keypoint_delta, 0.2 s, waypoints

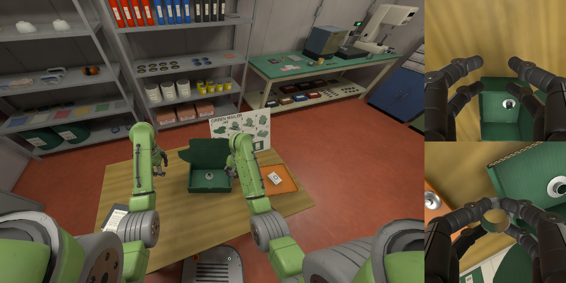R 116 686 369, 1 100 0, -93 1 36, 9, tips 19 -11 146, 18 14 145, -18 18 146, -18 -17 146. L -254 622 357, -1 100 0, -1 0 100, 29, tips 18 23 147, 18 -22 147, -18 -22 147, -18 22 146. Base. Camera 822, 0 76 65, 100 0 0

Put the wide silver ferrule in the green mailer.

R444500495490499506504499494t499508497i500490495m500487494r500512495 L500500500500500504500500495t500500500i500501500m500501500r500500500 B500500500
